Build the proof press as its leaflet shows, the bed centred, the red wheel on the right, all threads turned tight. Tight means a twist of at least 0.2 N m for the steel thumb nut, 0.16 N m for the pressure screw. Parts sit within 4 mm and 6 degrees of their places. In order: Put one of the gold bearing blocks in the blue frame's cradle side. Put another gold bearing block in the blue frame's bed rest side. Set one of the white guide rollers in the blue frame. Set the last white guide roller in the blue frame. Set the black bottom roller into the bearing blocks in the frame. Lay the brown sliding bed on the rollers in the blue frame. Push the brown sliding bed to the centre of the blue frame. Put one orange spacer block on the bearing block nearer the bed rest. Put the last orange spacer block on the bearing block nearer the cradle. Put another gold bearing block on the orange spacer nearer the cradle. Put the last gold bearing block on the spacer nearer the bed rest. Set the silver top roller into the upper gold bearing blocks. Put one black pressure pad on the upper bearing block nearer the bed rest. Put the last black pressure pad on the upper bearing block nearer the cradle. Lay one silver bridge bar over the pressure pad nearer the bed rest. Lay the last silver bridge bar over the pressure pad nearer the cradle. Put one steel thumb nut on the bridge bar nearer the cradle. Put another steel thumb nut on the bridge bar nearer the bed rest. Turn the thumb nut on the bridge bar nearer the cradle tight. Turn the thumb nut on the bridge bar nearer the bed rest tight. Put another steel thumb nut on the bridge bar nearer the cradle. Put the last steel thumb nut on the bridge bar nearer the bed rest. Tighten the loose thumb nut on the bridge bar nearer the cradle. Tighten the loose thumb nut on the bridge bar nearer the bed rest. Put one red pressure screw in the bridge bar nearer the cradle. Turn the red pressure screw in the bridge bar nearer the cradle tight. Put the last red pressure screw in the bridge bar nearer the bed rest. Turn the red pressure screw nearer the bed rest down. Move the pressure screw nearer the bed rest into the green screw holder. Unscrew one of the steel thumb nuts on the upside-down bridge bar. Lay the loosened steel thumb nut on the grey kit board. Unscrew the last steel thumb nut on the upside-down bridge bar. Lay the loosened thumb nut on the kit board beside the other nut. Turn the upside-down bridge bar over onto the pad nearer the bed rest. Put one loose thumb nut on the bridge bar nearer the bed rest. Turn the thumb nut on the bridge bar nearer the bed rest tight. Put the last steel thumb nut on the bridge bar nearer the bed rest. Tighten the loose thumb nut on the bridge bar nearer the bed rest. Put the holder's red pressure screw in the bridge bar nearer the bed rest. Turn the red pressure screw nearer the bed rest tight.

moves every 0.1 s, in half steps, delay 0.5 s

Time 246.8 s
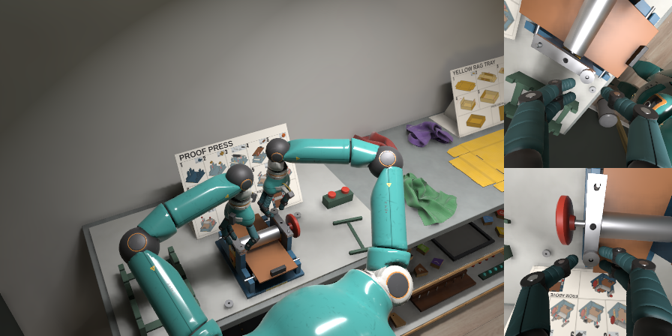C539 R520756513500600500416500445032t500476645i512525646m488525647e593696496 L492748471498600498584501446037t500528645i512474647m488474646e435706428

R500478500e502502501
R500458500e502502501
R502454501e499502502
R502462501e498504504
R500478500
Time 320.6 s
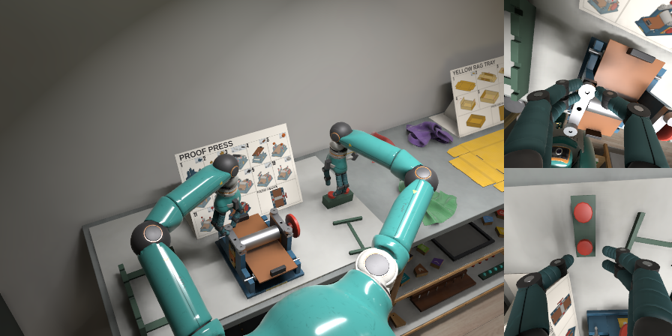C539 R574772557500600500545500411042t500470646i512529647m488529647e624718502 L483756493500600499571500570017t500517645i512484646m488482647e441705432

L501498498503518499500
Li500521491m500520490
hold
hold
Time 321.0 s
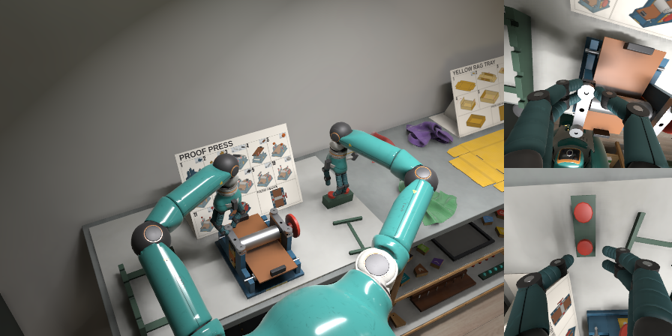C539 R574772557500600500545500411042t500470646i512529647m488529647e624718502 L483756494500600499584500555014t500516644i512485646m488484646e441705433

hold
L503498499500502500500
L503496499
hold
hold
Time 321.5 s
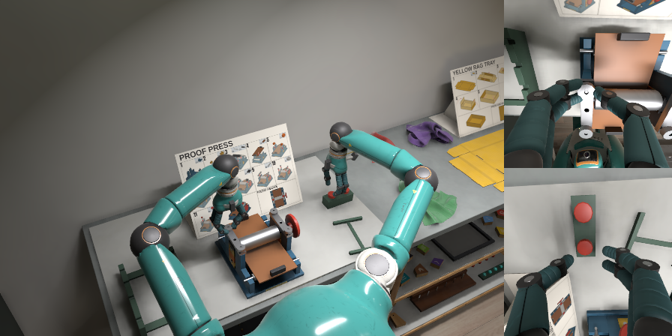C539 R574772557500600500545500411042t500470646i512529647m488529647e624718502 L483756493500600500590500543013t500515644i512484646m488486646e440707433

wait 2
L503496499500534500500e502498501
L504496497500562500500
L503498499500546500500
L502498501500518500500i500525489m500518491
hold
Li500527488m500516492
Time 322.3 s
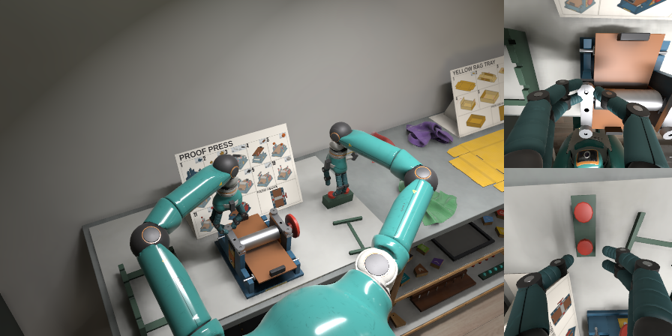C539 R574772557500600500545500411042t500470646i512529647m488529647e624718502 L483756493500600500592500540013t500515644i512484646m488486646e441707433

L503498504501500498500
hold
L503498504500496500500t500482491i500521492m500512495
L503496504500478500500t500494498i500508498m500504499
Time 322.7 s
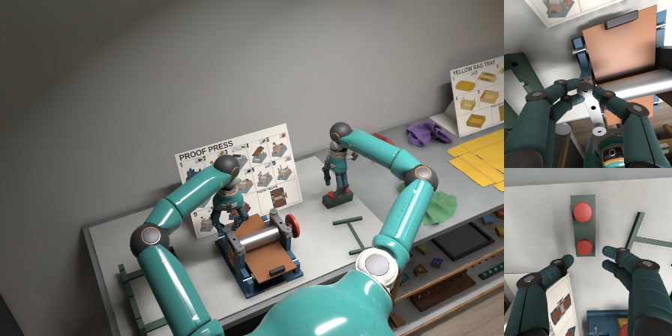C539 R574772557500600500545500411042t500470646i512529647m488529647e624718502 L483756493499600500599501513012t500514644i512481647m488489645e440707433

L501496503501462498500t500501500i500499500m500499500
L501498503501470498500t500502500i500498500m500499500
Lt500503500i500497500m500498499
Lt500503500i500497500m500498499
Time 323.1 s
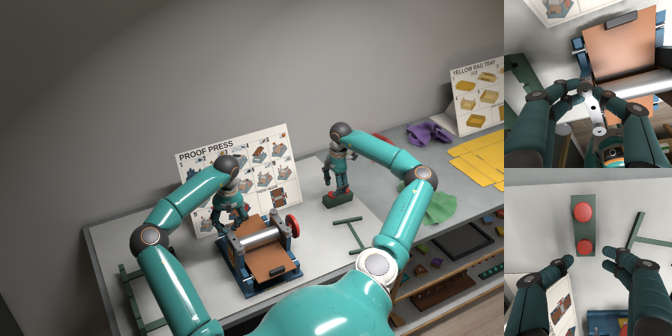C539 R574772557500600500545500411042t500470646i512529647m488529647e624718502 L483756493500600500599500513012t500514644i512481647m488489645e440707433

Lt500508500i500493499m500491499
Lt500508501i500493499m500489500
Li500497500
Li500501500m500496501
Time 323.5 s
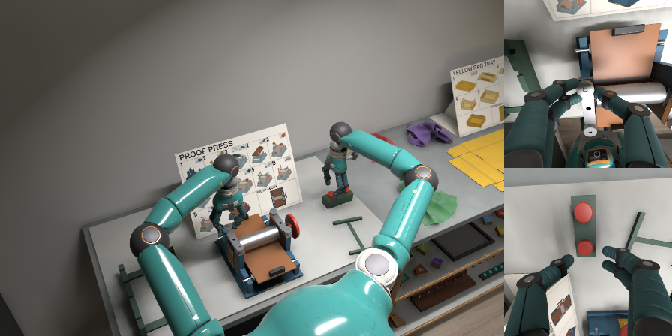C539 R574772557500600500545500411042t500470646i512529647m488529647e624718502 L483755493500600500595500532018t500517644i512479647m488484646e440707433

Lt500502500i500502500
hold
Lt500501500
hold
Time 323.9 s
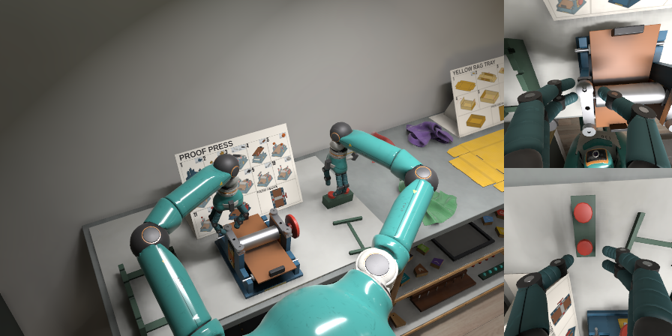C539 R574772557500600500545500411042t500470646i512529647m488529647e624718502 L483755493500600500595500532033t500524645i512472646m488476646e440707433

L498502499
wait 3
R477478483500484500500t500503500i500498500m500498500 L487468490500496500500
R450456465500466500500t500510497i500493498m500493498 L470440475500492500500t500503500i500497500m500498500
R426452450500458500500t500503499i500498499m500498499 L442446448500488500500
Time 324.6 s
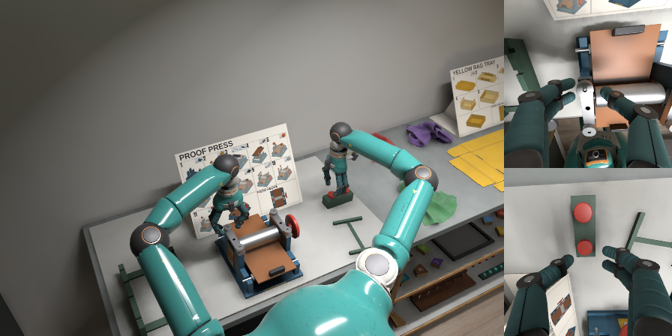C539 R574772557500600500545500411042t500470646i512529647m488529647e624718502 L483755493500600500595500532036t500527645i512474647m488473646e440707433

R412460438500454500500t500510497i500492498m500492498e467480513 L420470427498488499500i500498500m500498500e434482425
R405464435500452500500t500498501i500500501m500500501e458474513 L409488417498488499500
R404468432500454500500t500503500i500498500m500498500 L408496414499488502500m500499500
R405470433500454500500t500495502i500503502m500503502 L411500418499488502500
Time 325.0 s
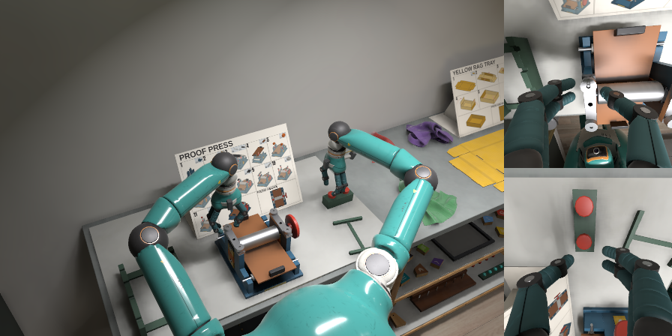C539 R570769554500600500552500415040t500471646i512528647m488528647e624717502 L481751492500600500594500534036t500527645i512474647m488473646e440706432

R405468435500454500500i500502501m500502501 L416498425498488499500
R405470435500454500500 L437500441498492499500
R405470435500454500500 L460500463500496500500e482502454
R405468435500454500500 L481500484499498502500
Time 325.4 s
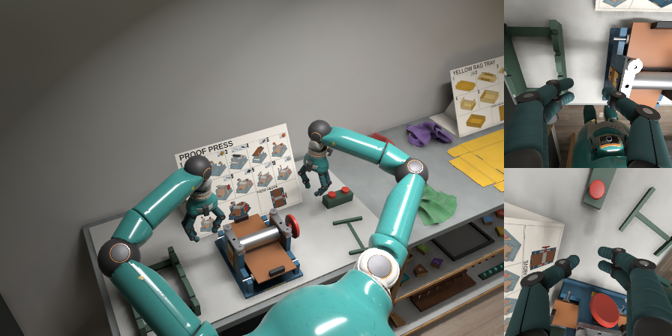C539 R551760541500600500579500438028t500478644i512523646m488523646e617713504 L464745475500600500590500543041t500530645i512471647m488472647e427702416

R405468435498454499500e412474503 L495500496
R405470435498456499500e409474497
R403470434499456502500e409478492
R403470434499454502500e403480485
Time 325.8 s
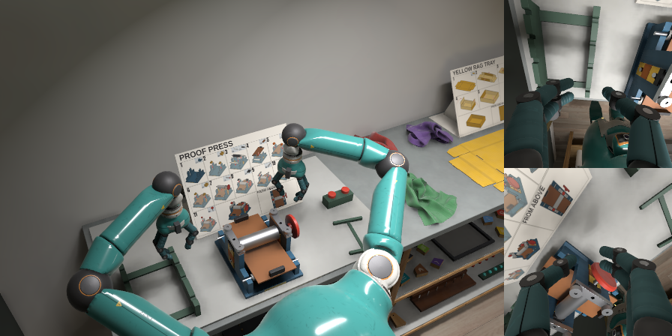C539 R529753526500600501595500470033t500474646i512525647m488525647e603709508 L448745460500600500587499549041t500530645i512471647m488471647e415705398

R405474433500452500500
R407492434500446500500
R413514441500442500500 L500498500
R443538462500456500500
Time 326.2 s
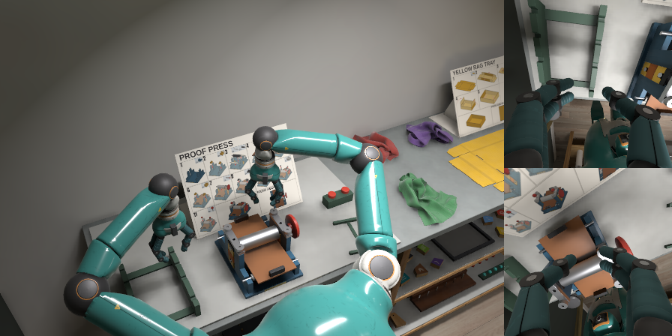C539 R508746511500600500600500504034t500474646i512525647m488525647e584703509 L446745459500600500587500550041t500530645i512471647m488471647e414704395

R476548484499474502500
R496534498499488502500
hold
R500500500
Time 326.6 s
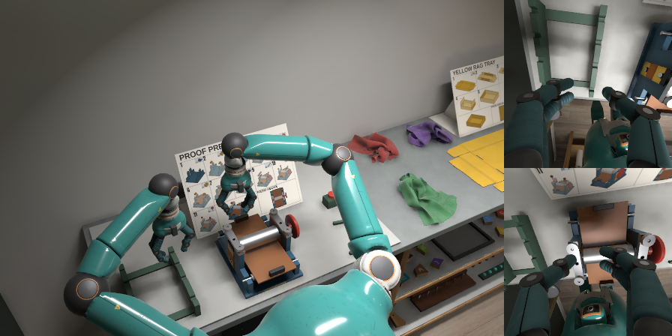C539 R487743497500600500590500543034t500474646i512525647m488525647e562700505 L446745459500600500587500550041t500530645i512471647m488471647e414704395

hold
R500502500
R502514501
R503528504
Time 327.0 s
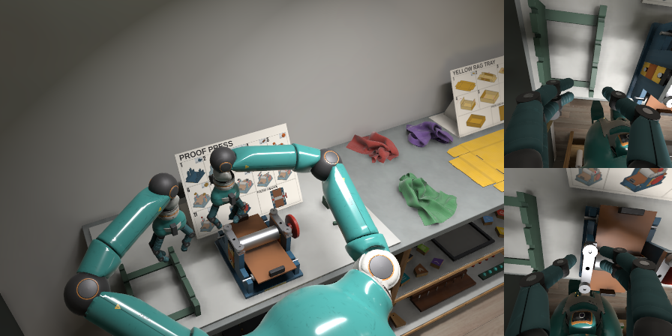C539 R482750493500600500581500558034t500474646i512525647m488525647e554705505 L446745459500600500587500550041t500530645i512471647m488471647e414704395

R503530504
R502524501
hold
hold
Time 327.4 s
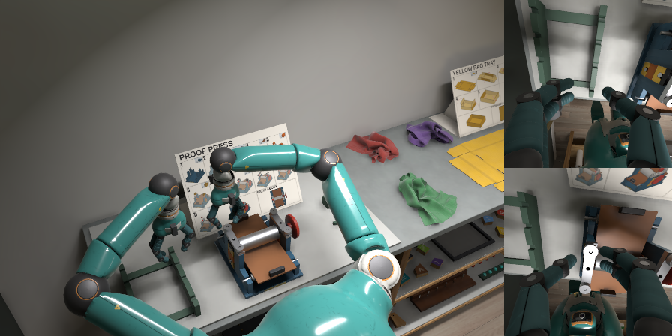C539 R481751493500600500581500558034t500474646i512525647m488525647e554705505 L446745459500600500587500550041t500530645i512471647m488471647e414704395

R500500500
hold
hold
hold
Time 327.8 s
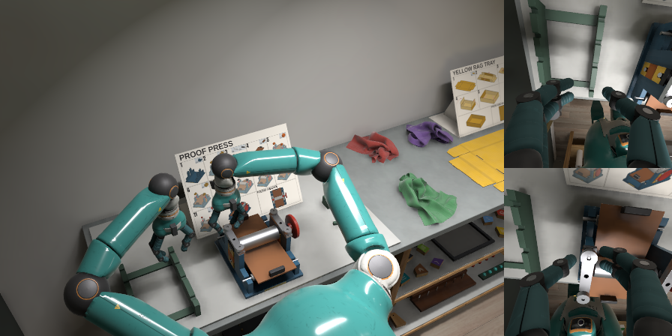C539 R482757494500600500581500558034t500474646i512525647m488525647e555708506 L446745459500600500587500550041t500530645i512471647m488471647e414704395

Re504492497
hold
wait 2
R500502500t500504500i500495500m500496500
Rt500512500i500488500m500488500
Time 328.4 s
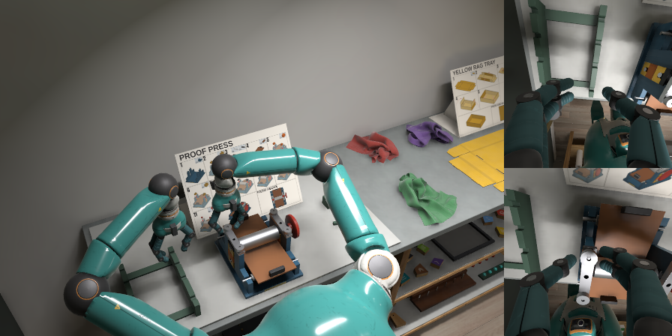C539 R482757494500600500581500558034t500474646i512525647m488525647e555708506 L446745459500600500587500550041t500530645i512471647m488471647e414704395

R500502500t500512500i500488500m500488500
Rt500504499i500496499m500496499
Rt500513494i500490496m500491496
R500500500500506500500t500522489i500483492m500484493
R500500500500538500500t500526486i500480491m500481492
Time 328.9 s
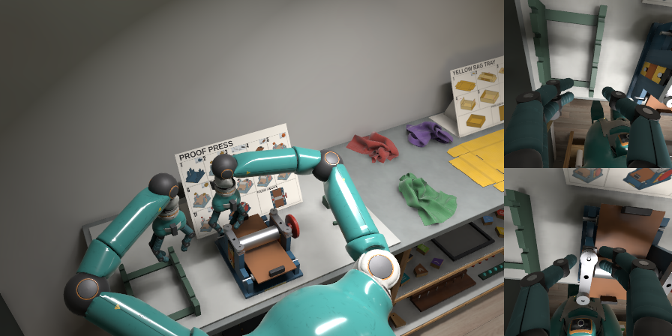C539 R482757494500600500581500558030t500476646i512523647m488523647e555707506 L446745459500600500587500550041t500530645i512471647m488471647e414704395

R502498501501566503500t500520491i500485494m500487495
R502498501501550503500t500519491i500485494
R503498499500520500500t500522489i500484493m500484493
Rt500525487i500482492m500481492
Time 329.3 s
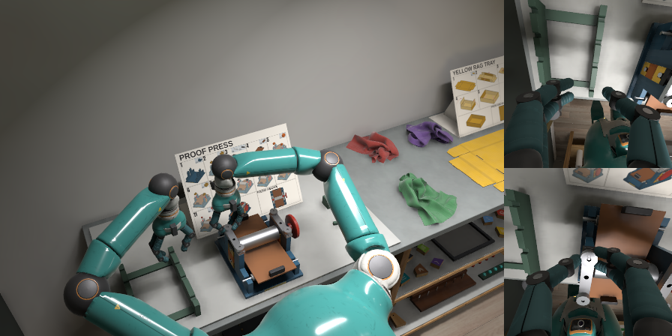C539 R482757494500600500582500558016t500483645i512516646m488516646e555707506 L446745459500600500587500550041t500530645i512471647m488471647e414704395

Rt500526486m500480491
Ri500482492
hold
R503498499500498500500t500520490i500486494m500485494
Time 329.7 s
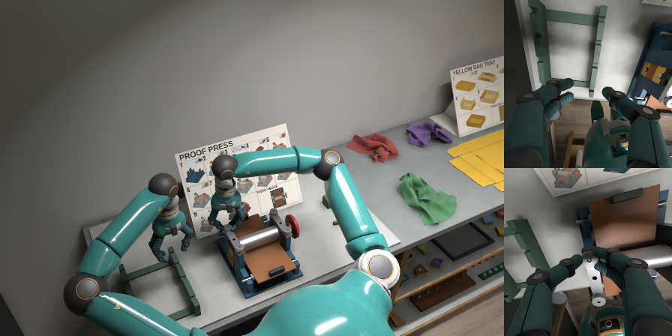C539 R482757494499600500596501528014t500484645i512514646m488516646e556706506 L446745459500600500587500550041t500530645i512471647m488471647e414704395

R503498499500480500500t500507497i500495498m500495498
R503498499500462500500t500499500i500501500m500501500
R503498499500472500500t500498500i500502500m500502500
R504494497t500497500i500503500m500504500
R509474485500496500500t500497500i500504500m500505500
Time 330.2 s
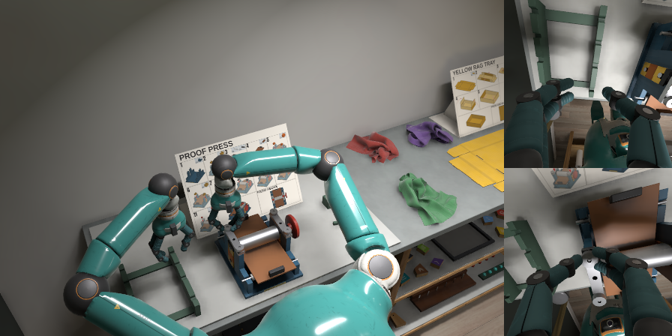C539 R482757494499600500596500527014t500484645i512514646m488515646e556706506 L446745459500600500587500550041t500530645i512471647m488471647e414704395

R518454466500492500500t500494500i500509500m500507500
R533466436500486500500
R544492412501482498500e519476493
R539502423501484498500i500502501m500502501
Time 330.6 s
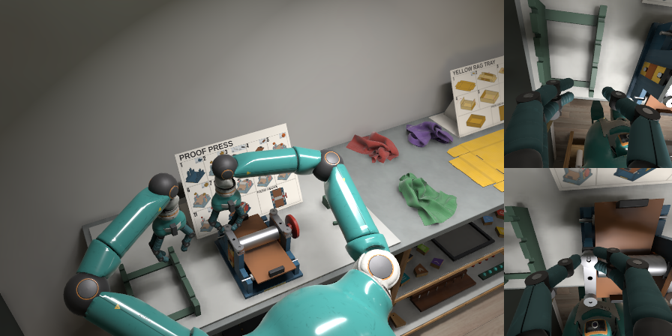C539 R482757494499600500589501545018t500481645i512516646m488516646e556707506 L446745459500600500587500550041t500530645i512471647m488471647e414704395

R527502447498488499500
R513502473
hold
hold
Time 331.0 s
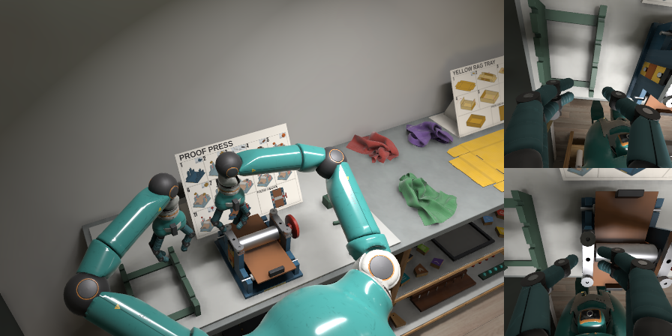C539 R486750486499600500586501551030t500476645i512523646m488523646e558703505 L446745459500600500587500550041t500530645i512471647m488471647e414704395

R500500500
R500502500
R496514498
R494526499
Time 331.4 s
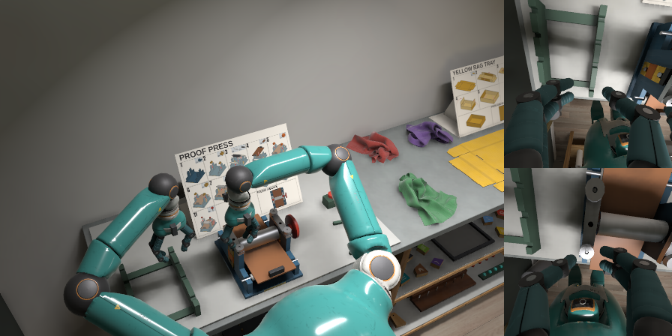C539 R492751473499600500581500558034t500474645i512525647m488525647e560700504 L446745459500600500587500550041t500530645i512471647m488471647e414704395

R496528500
R497522501
R500512500
hold
hold
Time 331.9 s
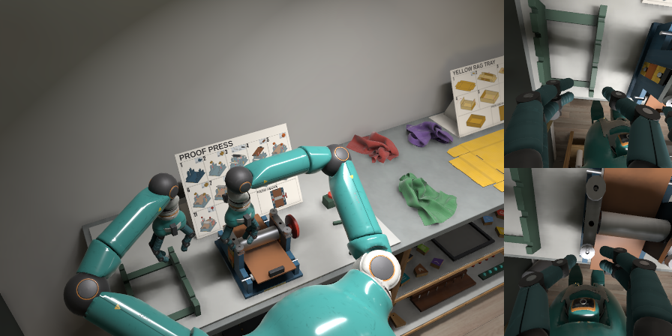C539 R492752473500600500581500558034t500474645i512525647m488525647e560701505 L446745459500600500587500550041t500530645i512471647m488471647e414704395

hold
R500502500t500508501i500491500m500491500
Rt500511501i500487500m500488500
Rt500511500m500489500
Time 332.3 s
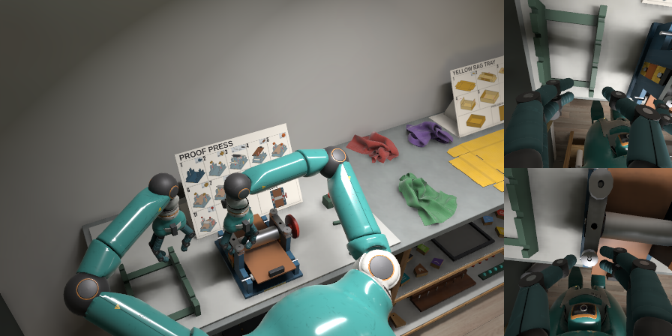C539 R491757473500600500581500558034t500474645i512525647m488525647e559703505 L446745459500600500587500550041t500530645i512471647m488471647e414704395

Rt500508497i500493498m500493498
Rt500515493i500487494m500489495
R500500500500506500500t500520490i500482492m500485493
R499500502500538500500t500520490i500482492
R499498502500566500500t500522488i500480491m500485493e504480491
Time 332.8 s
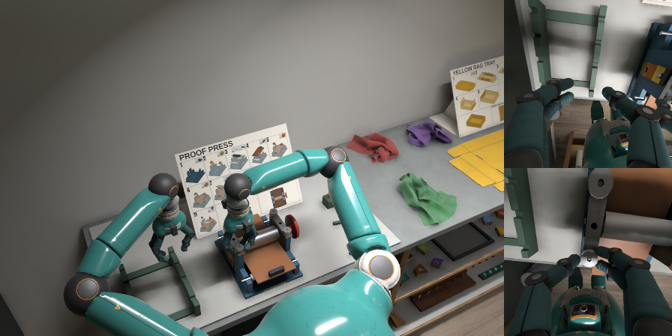C539 R492757473500600500581500558018t500482646i512517648m488516647e559703506 L446745459500600500587500550041t500530645i512471647m488471647e414704395

R499498502500550500500t500523488m500483493
Rt500524488i500482492m500481492
Rt500525486i500481491m500478490
hold
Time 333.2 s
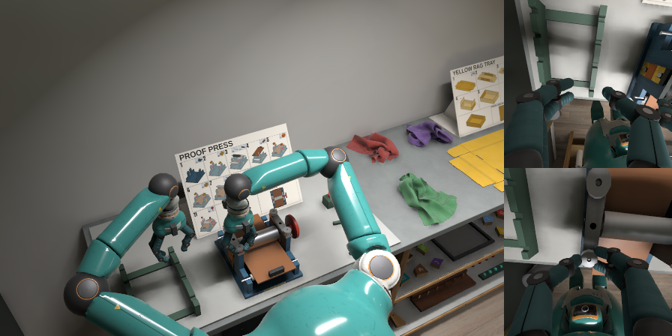C539 R491757473500600500585500553015t500483645i512516647m488514646e559703506 L446745459500600500587500550041t500530645i512471647m488471647e414704395

R503498499499502502500t500526486
hold
hold
R503498499500522500500
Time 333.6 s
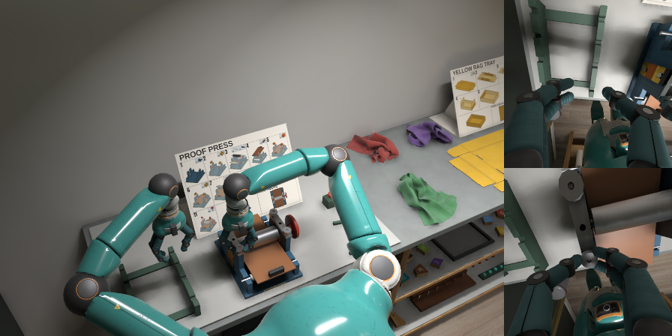C539 R491757473500600500596500528014t500484645i512514646m488516646e559701504 L446745459500600500587500550041t500530645i512471647m488471647e414704395

R503498499500538500500
R503498499499528502500
Rm500476489
hold
hold
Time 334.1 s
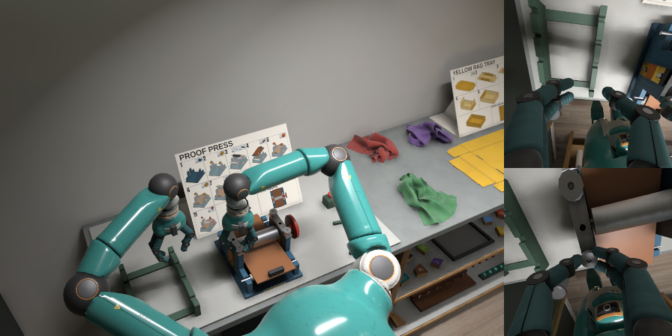C539 R491757473500600500597500526014t500484645i512514646m488516646e559701504 L446745459500600500587500550041t500530645i512471647m488471647e414704395

hold
R503498499500472500500t500514494i500490496m500487495
R503498499500446500500t500501500i500499500m500500501
R502498501500460500500t500498500i500501500m500502500
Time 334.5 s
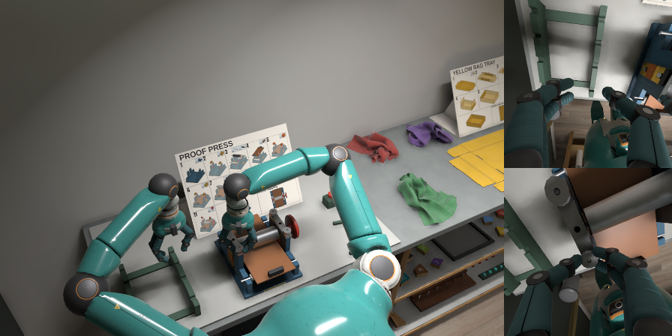C539 R491757473500600500599500510015t500484645i512514646m488517647e560700504 L446745459500600500587500550041t500530645i512471647m488471647e414704395

R502498501t500497500i500502500m500505501
Rt500497500i500503500m500506500
R500500500500498500500t500493500i500509500m500508500
R500500500t500492500
Rt500495500i500507500
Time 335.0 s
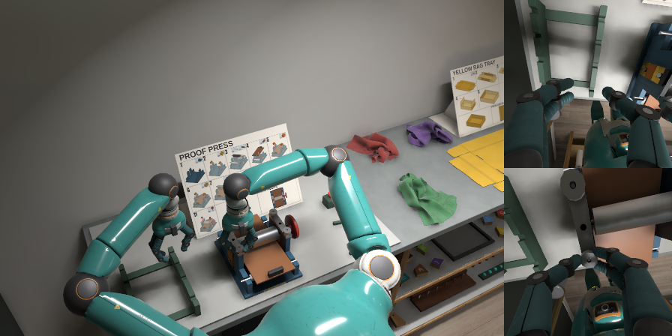C539 R491757473500600500594500535018t500482645i512516647m488517647e559702505 L446745459500600500587500550041t500530645i512471647m488471647e414704395

hold
R502494501500502500500
R509468509500510500500
R523442522500522500500t500497500i500503500m500503499e535470492
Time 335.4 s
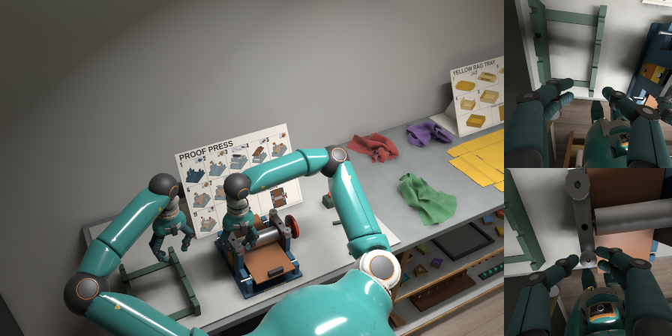C539 R491757473500600500593500537028t500477645i512521646m488523647e559702505 L446745459500600500587500550041t500530645i512471647m488471647e414704395

R548448547500532500500
R571470574500540500500i500503500
R583492586500540500500m500501500
R585504587500538500500
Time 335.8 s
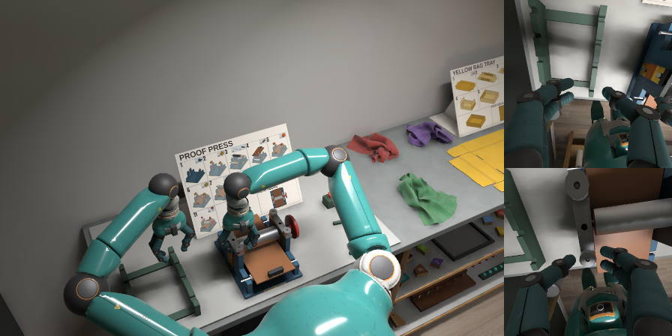C539 R492755474500600500594500535036t500473645i512526646m488526647e559702505 L446745459500600500587500550041t500530645i512471647m488471647e414704395

R583506586500536500500e598514504
R583506586500536500500
R584508584501536498500
R584510584501536498500
